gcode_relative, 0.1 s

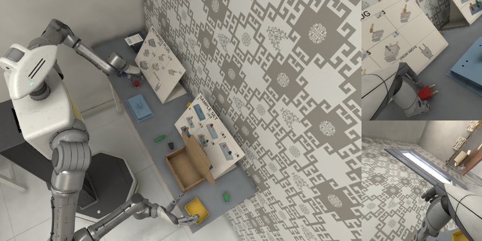R 393 -546 220, 100 3 9, 2 -99 12, 104, tips 9 -10 133, 25 112 135, 7 113 135, -11 113 131. L 522 332 19, -4 -8 -100, -96 28 2, 22, tips 14 -24 134, 16 -76 135, 7 -48 70, -11 -46 62. Base. Camera 184 -635 1386, 30 37 -88, 86 -50 8

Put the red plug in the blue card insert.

T2 G91 G1 X0.0 Y0.0 Z0.0 A-5.3 B2.3 C-0.3 S27.1
T2 M100 (middle) 0.0 0.5 1.7
T2 M100 (ring) 0.0 0.6 1.4
